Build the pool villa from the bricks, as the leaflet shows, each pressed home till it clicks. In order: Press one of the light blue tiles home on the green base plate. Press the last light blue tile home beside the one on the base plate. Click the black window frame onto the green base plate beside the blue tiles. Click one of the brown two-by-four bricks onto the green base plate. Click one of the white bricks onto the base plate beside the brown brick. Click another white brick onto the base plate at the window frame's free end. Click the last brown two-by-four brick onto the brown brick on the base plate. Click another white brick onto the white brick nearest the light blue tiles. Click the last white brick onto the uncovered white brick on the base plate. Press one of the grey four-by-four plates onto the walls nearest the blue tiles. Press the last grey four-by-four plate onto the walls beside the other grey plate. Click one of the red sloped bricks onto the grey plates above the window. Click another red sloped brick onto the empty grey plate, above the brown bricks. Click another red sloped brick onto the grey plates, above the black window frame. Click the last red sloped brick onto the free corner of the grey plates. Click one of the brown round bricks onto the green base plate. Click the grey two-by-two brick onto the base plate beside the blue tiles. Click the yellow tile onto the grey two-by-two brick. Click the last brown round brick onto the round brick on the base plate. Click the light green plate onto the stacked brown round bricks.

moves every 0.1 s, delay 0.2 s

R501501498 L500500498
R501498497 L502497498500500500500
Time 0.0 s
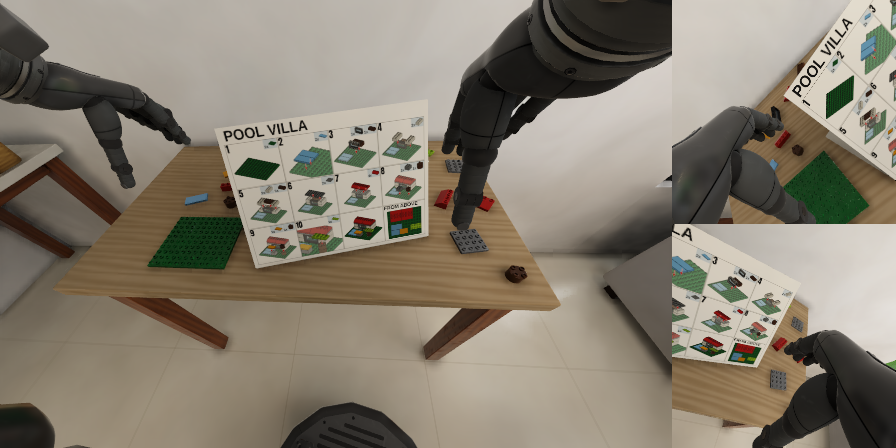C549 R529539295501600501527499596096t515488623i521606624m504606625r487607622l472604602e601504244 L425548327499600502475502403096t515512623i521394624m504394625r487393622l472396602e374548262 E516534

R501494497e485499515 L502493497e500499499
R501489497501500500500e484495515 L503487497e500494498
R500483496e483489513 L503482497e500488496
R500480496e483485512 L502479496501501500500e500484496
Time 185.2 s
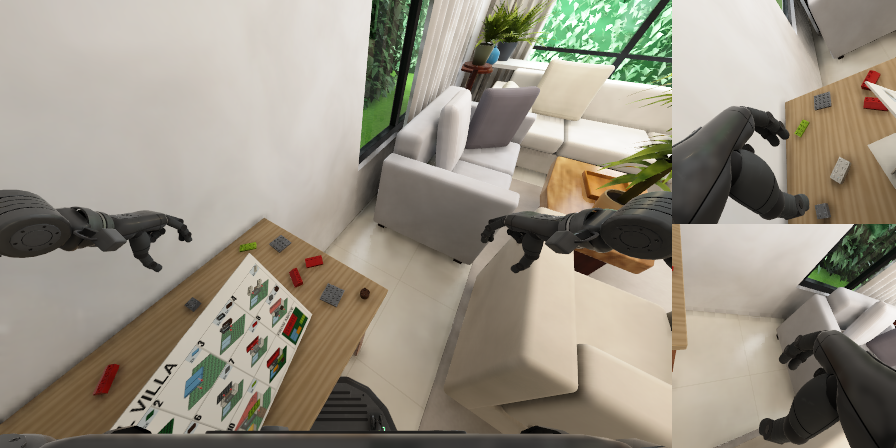C547 R593605322500600500474500597068t515505624i523589625m506589625r490540566l479539559e637557232 L406605323501600500474500404068t515495624i524411626m506412626r490460566l478461559e362543229 E500547

B503496483
B502498492
hold
hold
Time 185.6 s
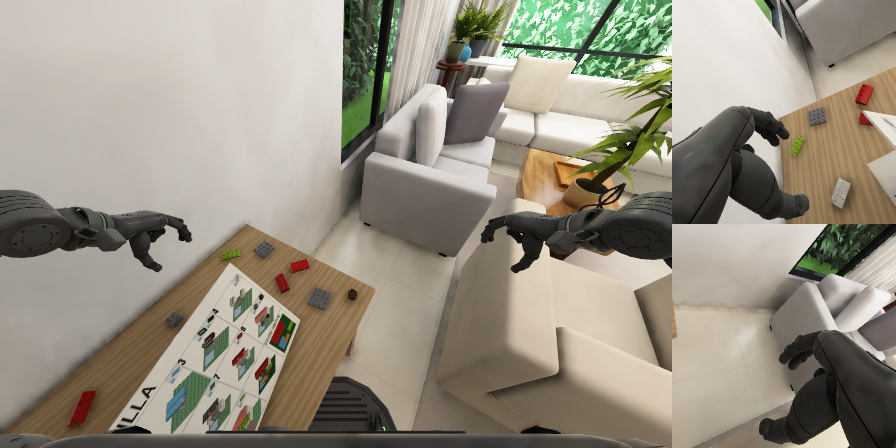C547 R593605322500600500474500597068t515505624i523589625m506589625r490540566l479539559e637557230 L407605323501600500474500404068t515495624i524411626m506412626r490460566l478461559e362543232 E500547

L499501501t500501500i500499500m500499500
L499509501500504500500t500506500i500495500m500494500
L498518501500508500500
L497529501500512500500
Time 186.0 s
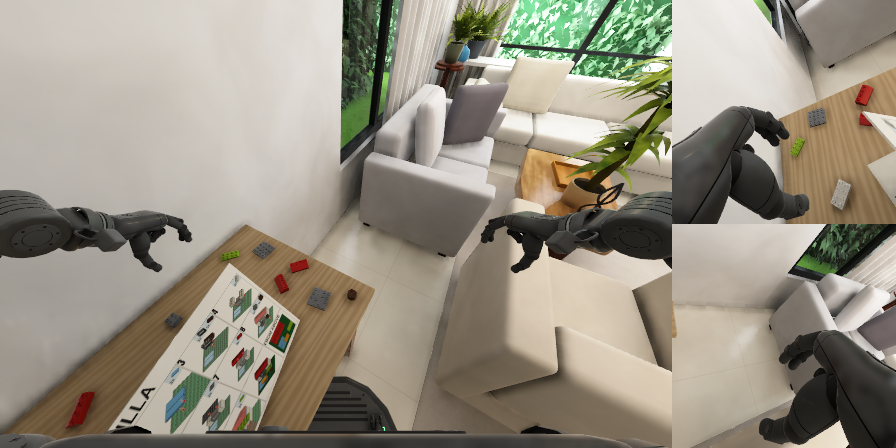C547 R593605322500600500474500597068t515505624i523589625m506589625r490540566l479539559e637557230 L407605323501600500473500404069t515495624i524411626m506411626r490460566l478461559e363543232 E500547

L496535502500515500500
L496539502500517500500i500499500
L496539502500517500500
L496540501500518500500
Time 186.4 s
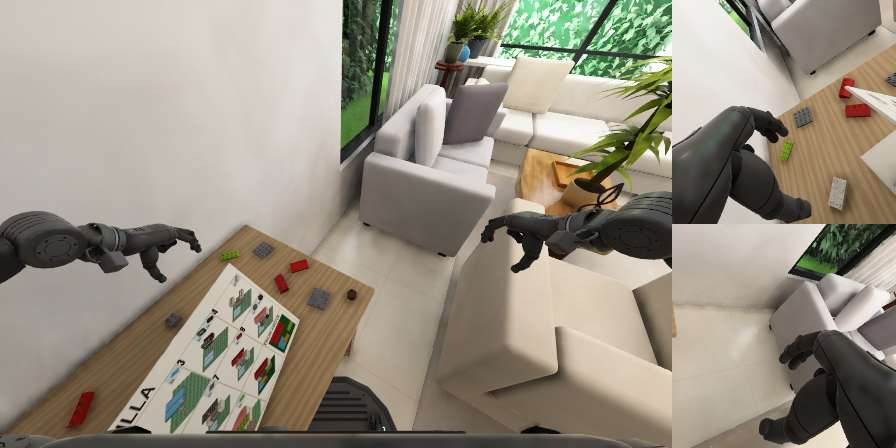C547 R593605322500600500474500597068t515505624i523589625m506589625r490540566l479539559e637557230 L405618323501600500456500410079t515500624i524406626m506406626r490460566l478461559e362547234 E500547

L496539501501517500500
L496539500500517500500
L496539501500517501500
L496539501501518501500
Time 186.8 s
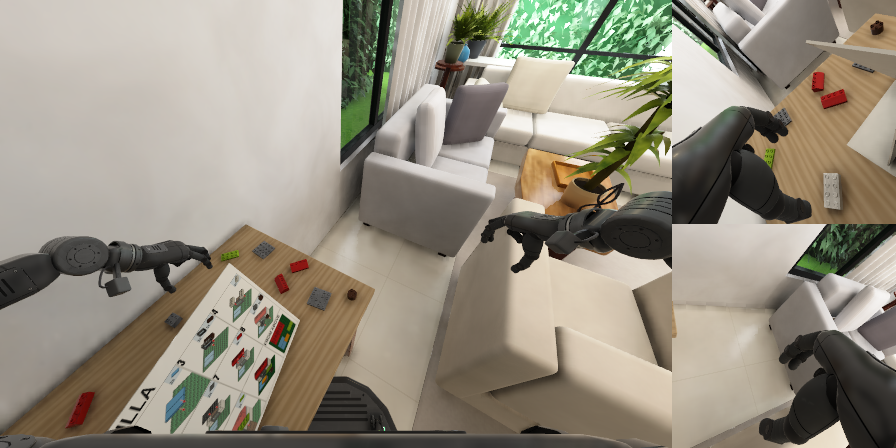C547 R593605322500600500474500597068t515505624i523589625m506589625r490540566l479539559e637557230 L404635324501600500435500424080t515501624i524406626m506406626r490460566l478461559e362558238 E500547

L496539501501518500500
L495539501500517500500
L495540501500516501500
L497536501501514501500
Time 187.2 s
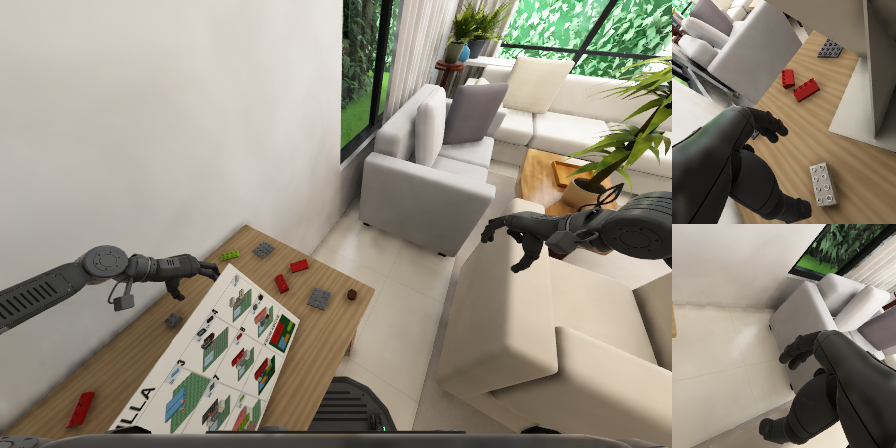C547 R593605322500600500474500597068t515505624i523589625m506589625r490540566l479539559e637557230 L402652324501600500418501443080t515501624i524406626m506406626r490460566l478461559e364572243 E500547

L498530501501511501500
L499522500500507501500
L499514500500504500500
L499507500
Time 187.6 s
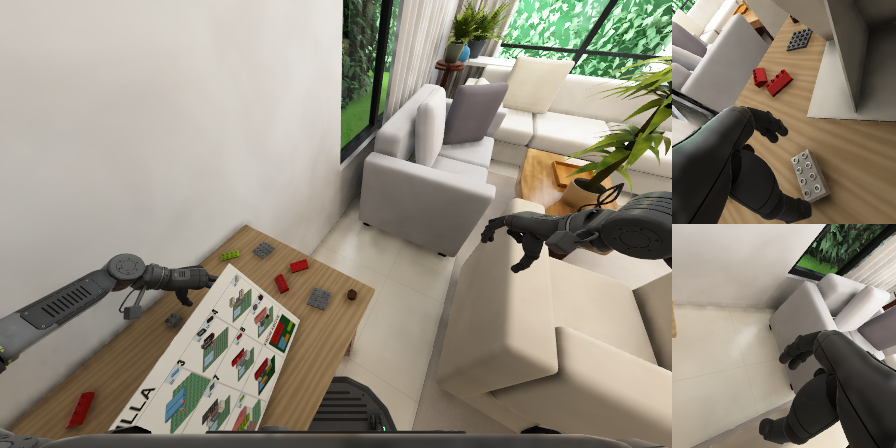C547 R593605322500600500474500597068t515505624i523589625m506589625r490540566l479539559e637557230 L400666324500600500409500459080t515501624i524406626m506406626r490460566l478461559e369585248 E500547

hold
hold
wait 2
L500499501
hold
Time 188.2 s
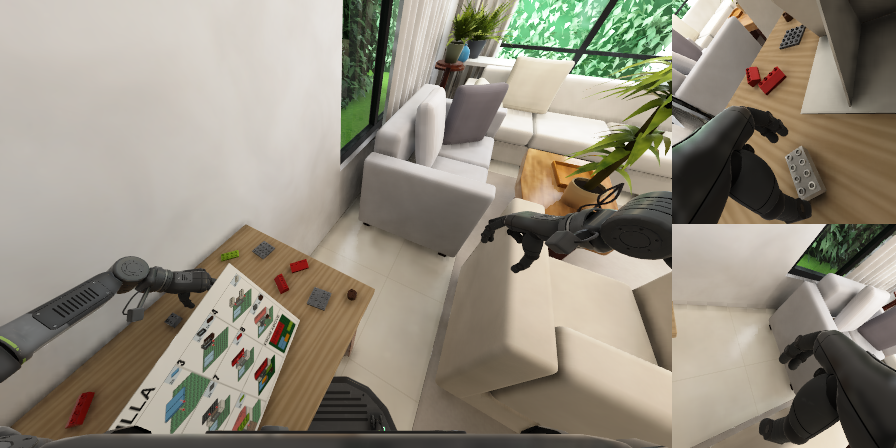C547 R593605322500600500474500597068t515505624i523589625m506589625r490540566l479539559e637557230 L400669324500600500408501461080t515501624i524406626m506406626r490460566l478461559e370588249 E500547

L500499502
L500499501
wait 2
L501510500500500501500
L501519500
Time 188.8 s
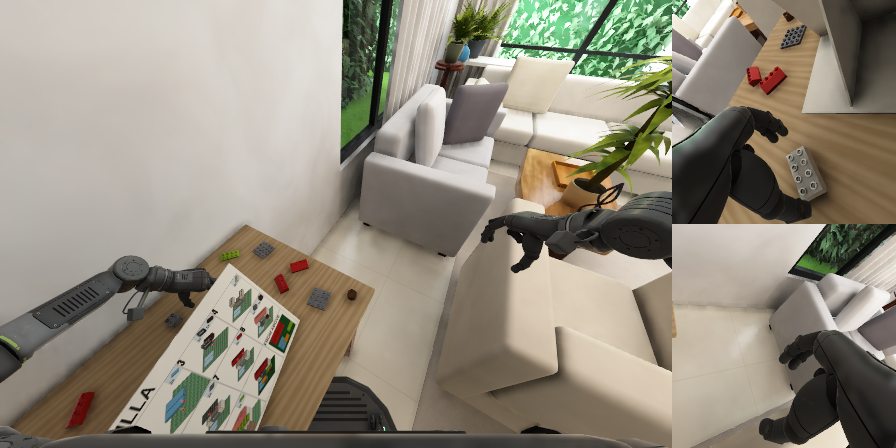C547 R593605322500600500474500597068t515505624i523589625m506589625r490540566l479539559e637557230 L400669324501600500408501461080t515501624i524406626m506406626r490460566l478461559e370588249 E500547

L501521499
L500516500
L500512500
L500508500
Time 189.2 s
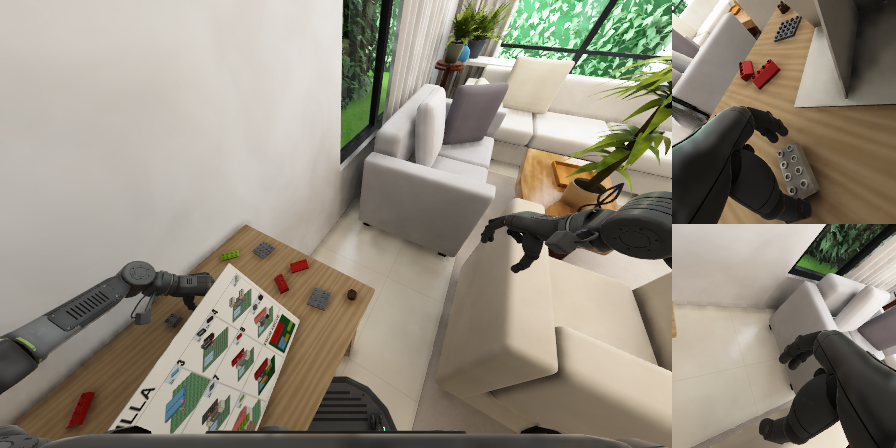C547 R593605322500600500474500597068t515505624i523589625m506589625r490540566l479539559e637557230 L400676324500600500408500461080t515501624i524406626m506406626r490460566l478461559e372592250 E500547

L500504500
hold
hold
hold
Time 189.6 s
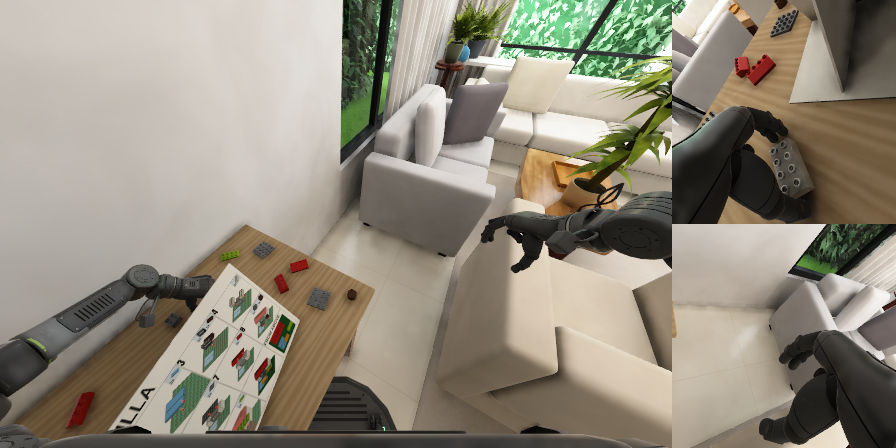C547 R593605322500600500474500597068t515505624i523589625m506589625r490540566l479539559e637557230 L400679324500600500408500461080t515501624i524406626m506406626r490460566l478461559e374594250 E500547

Lt500495500i500504500m500504500
hold
Lt500495500m500505500
Lt500495500i500504500m500505500
Lt500495500i500504500m500505500
Lt500495500i500504500m500505500
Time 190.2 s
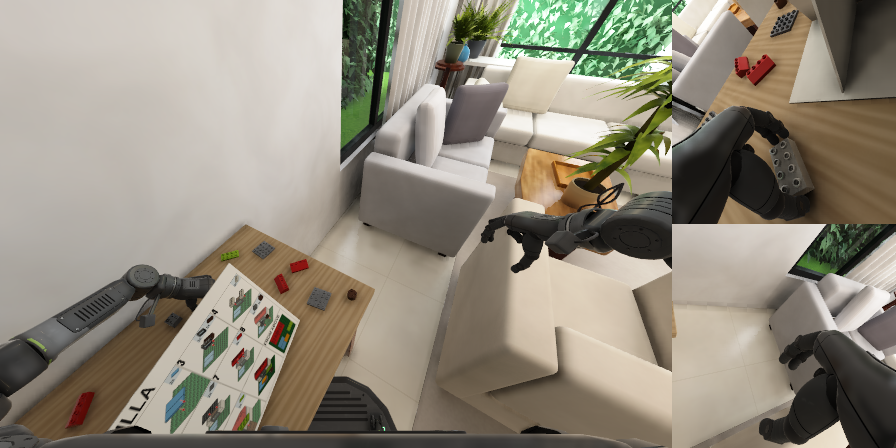C547 R593605322500600500474500597068t515505624i523589625m506589625r490540566l479539559e637557230 L400679324500600500408500461071t515496624i524409626m506410626r490460566l478461559e374594250 E500547

Lt500496500i500504500m500505500
Lt500496500i500504500m500505500
Lt500501500i500504500m501500500
Lt500499500i500499500m500501500
Lt500491500i500502500m500504499r500500499l501500499
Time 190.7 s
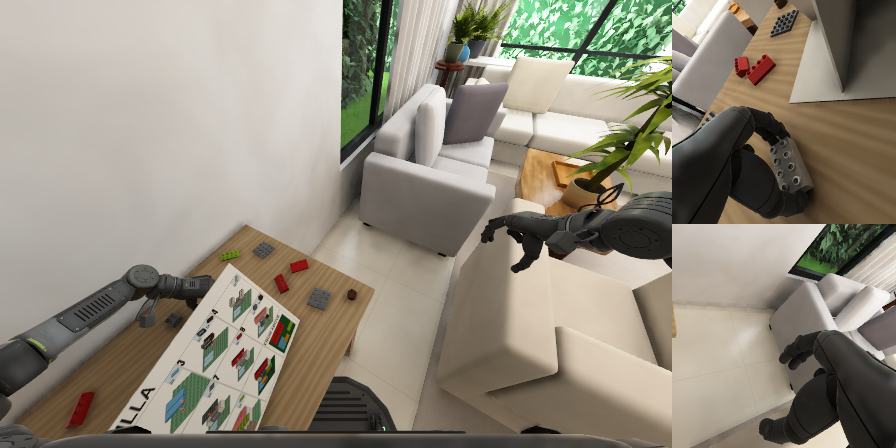C547 R593605322500600500474500597068t515505624i523589625m506589625r490540566l479539559e637557230 L400679324500600500408500461061t515492624i524415626m506416626r490460566l478461559e374594250 E500547

Lt501482499i499506500m500508499r500500497l501500497
Lt501478498i499510499m500511498
Li499510499r500500497l501500497
Li499511499m500512497r500500497l501500497
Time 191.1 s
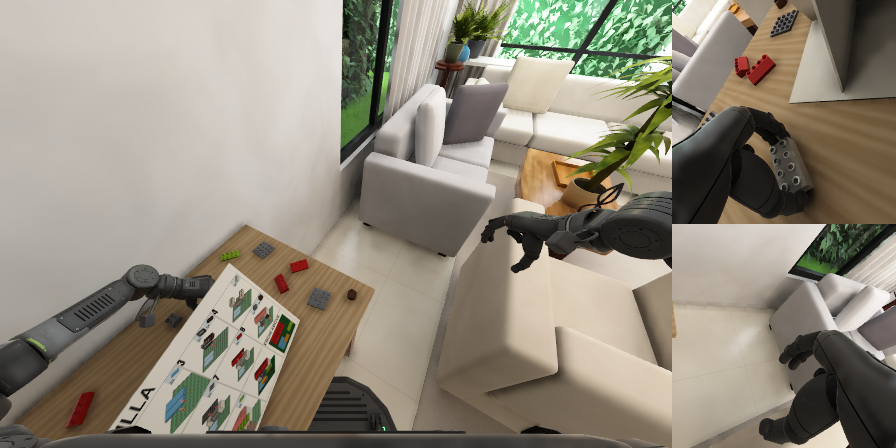C547 R593605322500600500474500597068t515505624i523589625m506589625r490540566l479539559e637557230 L400679324500600500408500461059t516490625i524415626m506416626r490460565l479461558e374594250 E500547

hold
Lt500479497m500511498r500500497l500500498
Lr500499497l500500498
hold
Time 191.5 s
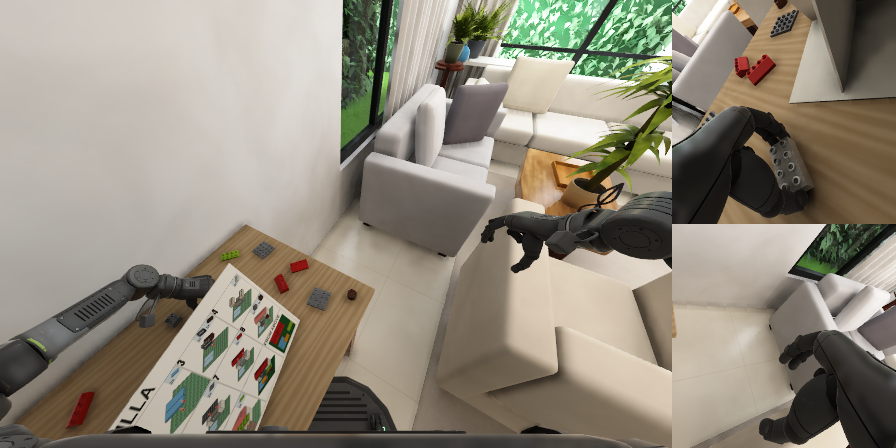C547 R593605322500600500474500597068t515505624i523589625m506589625r490540566l479539559e637557230 L400679324500600500408500461058t516490625i524417625m506417625r490460561l479461554e374594250 E500547

L500494500
L500485500t501479497r500499498l500499499
L500478501e491483498
L499475501
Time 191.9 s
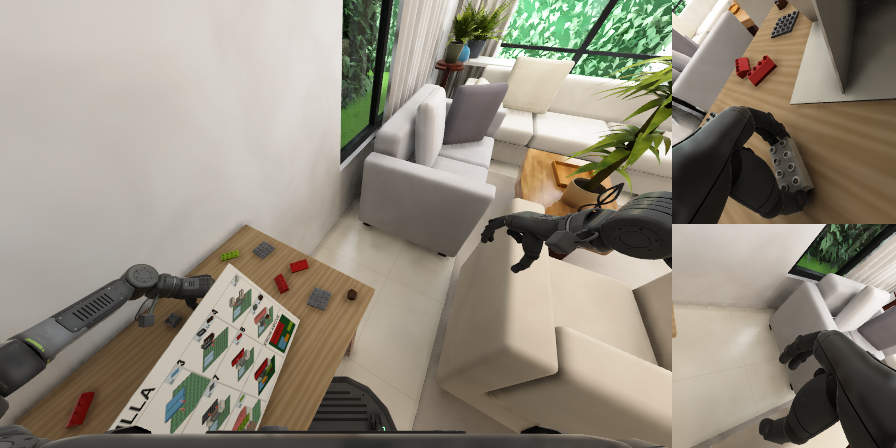C547 R593605322500600500474500597068t515505624i523589625m506589625r490540566l479539559e637557230 L401677324500600500408500461058t515490624i524417625m506417625r490459558l479461553e374594250 E500547

L500475500r499499499l500499499
L500476500
L500481500
hold
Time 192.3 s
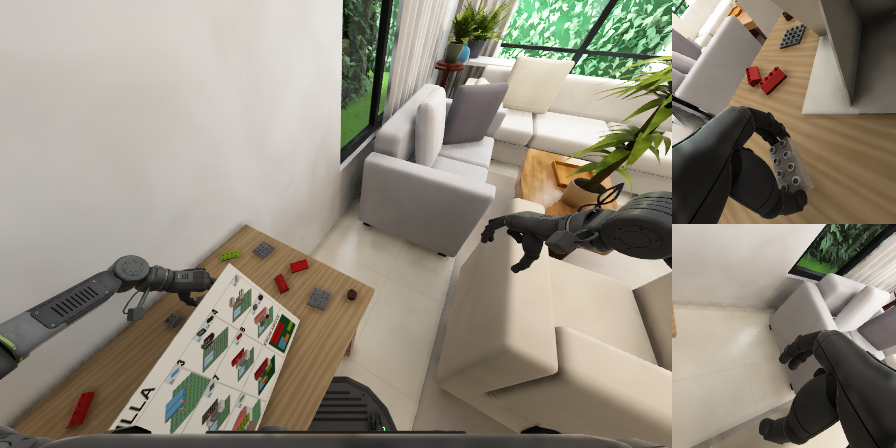C547 R593605322500600500474500597068t515505624i523589625m506589625r490540566l479539559e637557230 L400667324499600500408500461058t515490624i524417625m506417625r490458556l478459551e370587249 E500547

hold
L500499501
L500499501
B500500501
B500500507
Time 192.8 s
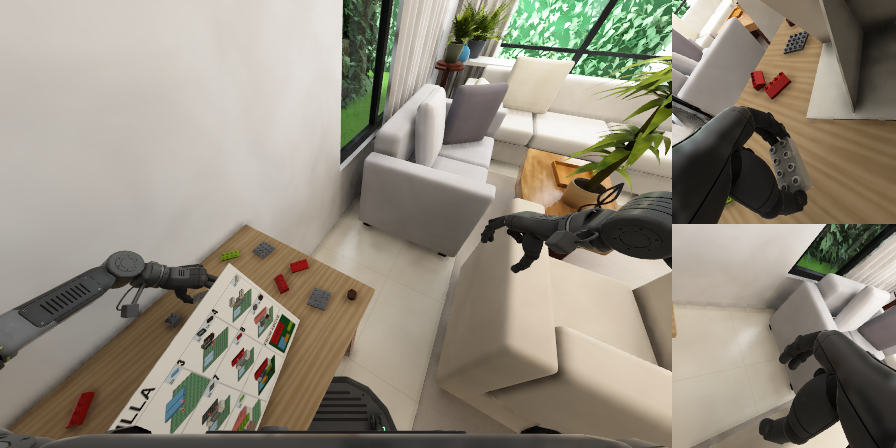C547 R593605322500600500474500597068t515505624i523589625m506589625r490540566l479539559e637557230 L400664324500600500408500461058t515490624i524417625m506417625r490458556l478459551e369584248 E500547

B500500515
B500500524
B500500531
B500499539
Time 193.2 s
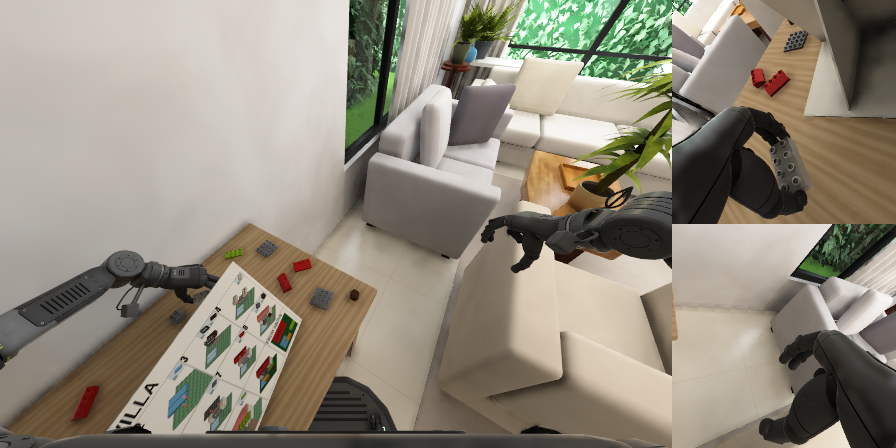C547 R593605322500600500474500597068t515505624i523589625m506589625r490540566l479539559e637557229 L400664324500600500408500461058t515490624i524417625m506417625r490458556l478459551e369584249 E500547

B499499546
B499500553
B500500559
B500500565
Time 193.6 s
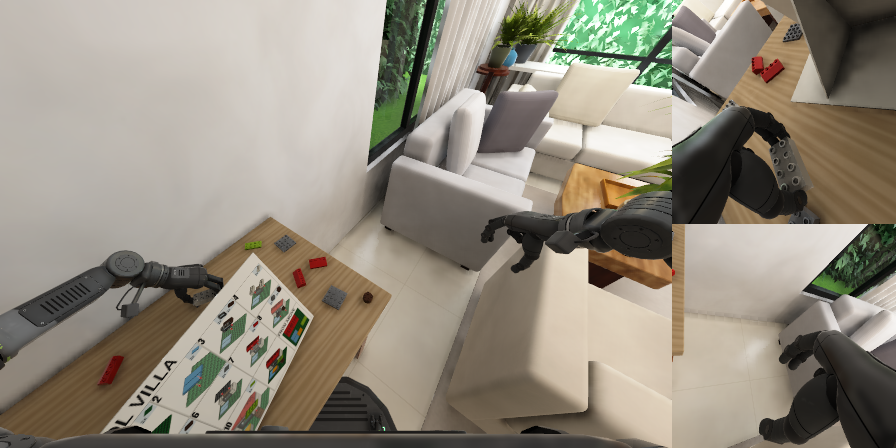C547 R593605322500600500474500597068t515505624i523589625m506589625r490540566l479539559e637557227 L400664324500600500408500461058t515490624i524417625m506417625r490458556l478459551e369584251 E500547

B500499570
B499499574
B499499577
B499500581
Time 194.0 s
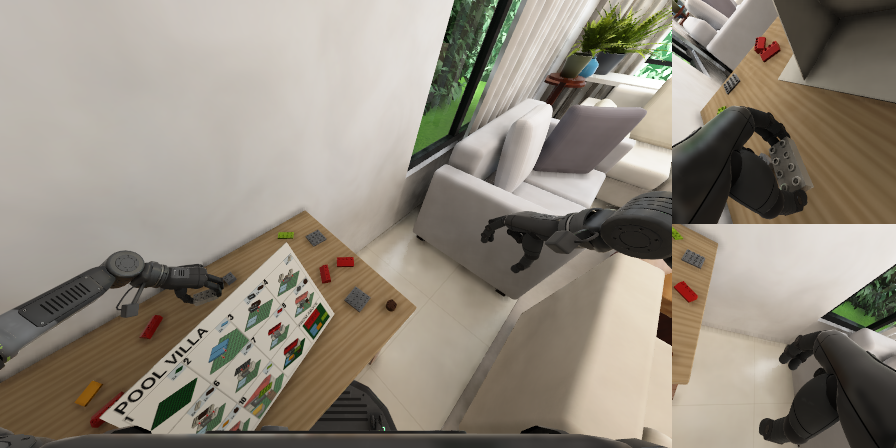C547 R593605322500600500474500597068t515505624i523589625m506589625r490540566l479539559e637557226 L401664324500600500408500461058t515490624i524417625m506417625r490458556l478459551e369584252 E500547

B500500583
B500500585
B500499585
B499499585
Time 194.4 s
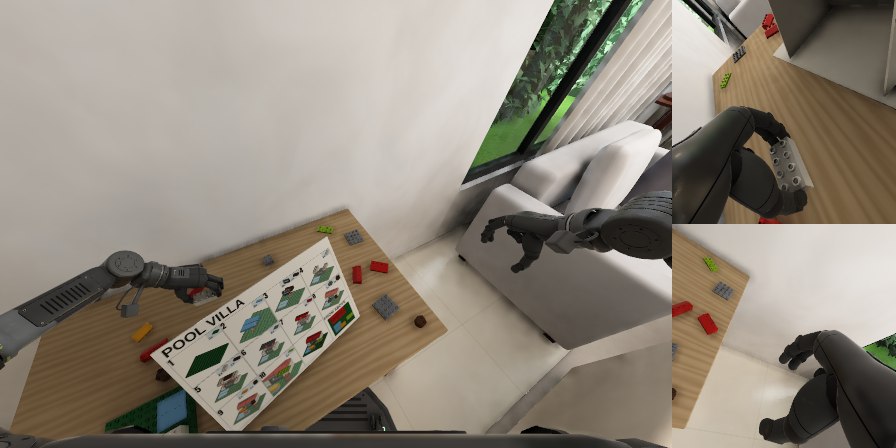C547 R593605322500600500474500597068t515505624i523589625m506589625r490540566l479539559e637557226 L400664324500600500408500461058t515490624i524417625m506417625r490458556l478459551e369584253 E500547

B499500584
B499500581
B500499579
B500499576
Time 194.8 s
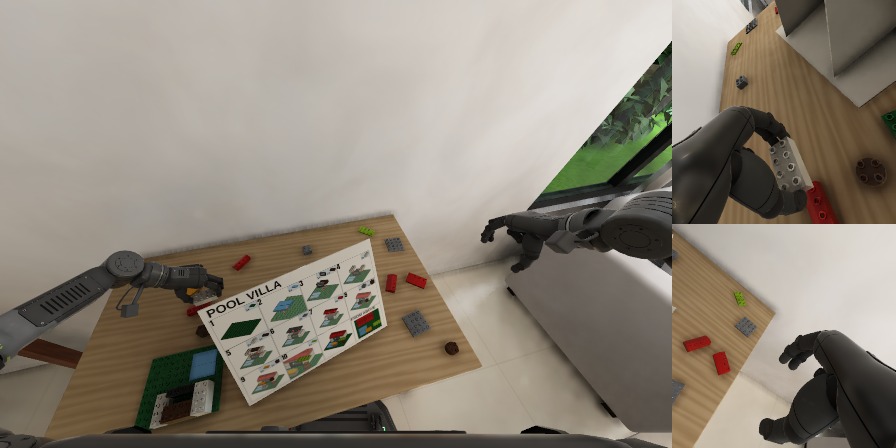C547 R593605322500600500474500597068t515505624i523589625m506589625r490540566l479539559e637557226 L400664324500600500408500461058t515490624i524417625m506417625r490458556l478459551e369584252 E500547

B500500573
B499500568
B499500563
B500499555
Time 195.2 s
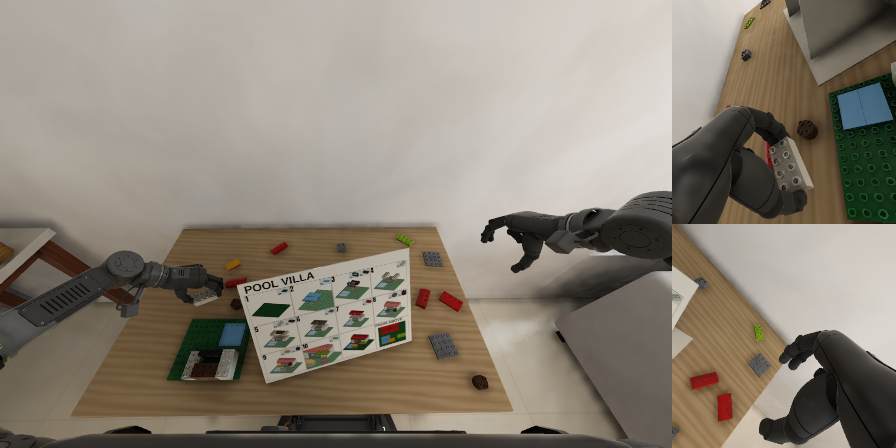C547 R593605322500600500474500597068t515505624i523589625m506589625r490540566l479539559e637557227 L400664324500600500408500461058t515490624i524417625m506417625r490458556l478459551e369584252 E500547

B500499549
B500500542
B500500535
B500500527
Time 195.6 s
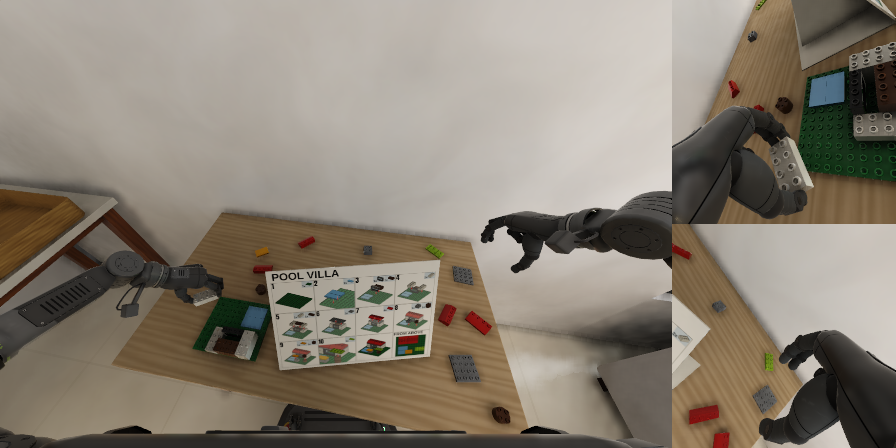C547 R593605322500600500474500597068t515505624i523589625m506589625r490540566l479539559e637557228 L400664324500600500408500461058t515490624i524417625m506417625r490458556l478459551e369584250 E500547

B500500519
B500500511
hold
hold
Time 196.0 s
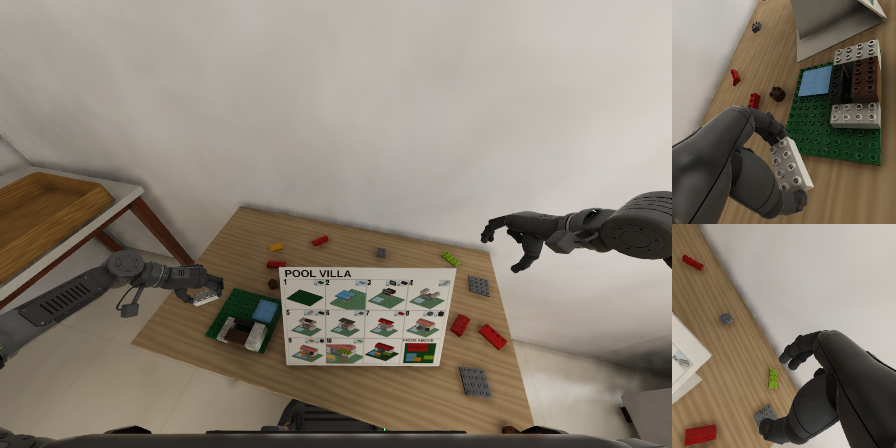C547 R593605322500600500474500597068t515505624i523589625m506589625r490540566l479539559e637557230 L400664324500600500408500461058t515490624i524417625m506417625r490458556l478459551e369584249 E500547

hold
hold
L502492498500497500500
L505486495500493500500
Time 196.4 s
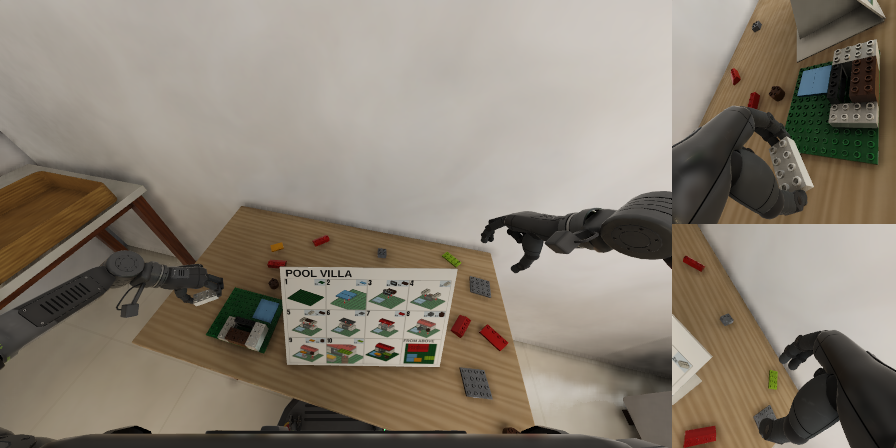C547 R593605322500600500474500597068t515505624i523589625m506589625r490540566l479539559e637557230 L400664324500600500408500461058t515490624i524417625m506417625r490458556l478459551e369584248 E500547

L509487491500488500500
L513493487500483500500
L515497485500481500500
L515499485500481500500
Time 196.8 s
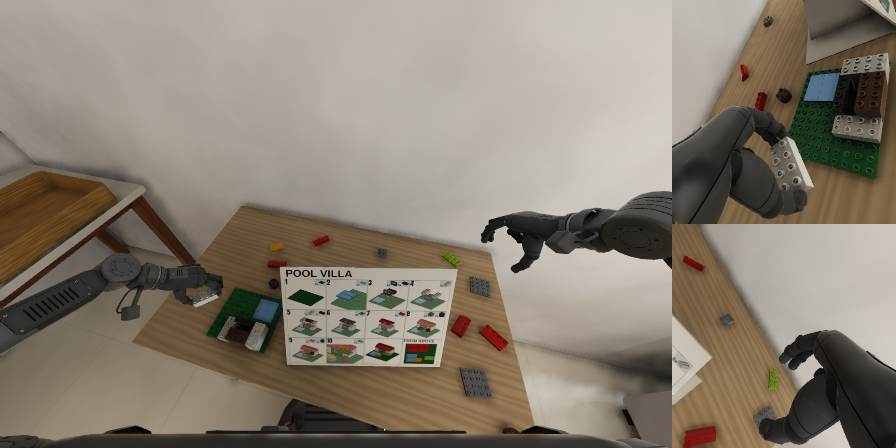C547 R593605322500600500474500597068t515505624i523589625m506589625r490540566l479539559e637557230 L403660321499600500414500450058t515490624i524417625m506417625r490458556l478459551e366579245 E500547

L515501486500480499500
L515501486500480499500
L515501486499481499500
L515501487499483500500e499499492
